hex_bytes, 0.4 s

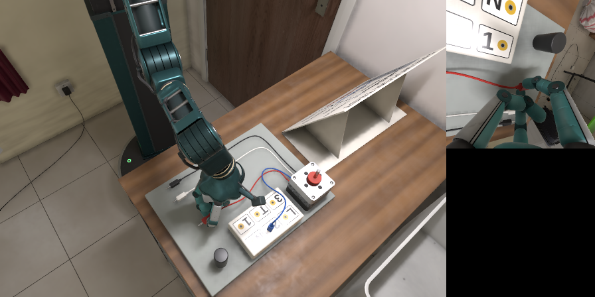R -14 693 253, -19 92 -33, -87 -31 -37, 20, tips 0 29 104, 11 6 149, -12 7 150. Base. Camera 1607, 2 84 54, 100 -2 0

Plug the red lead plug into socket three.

9146415FACA291FBECF6F800800800800800800800800800800800800
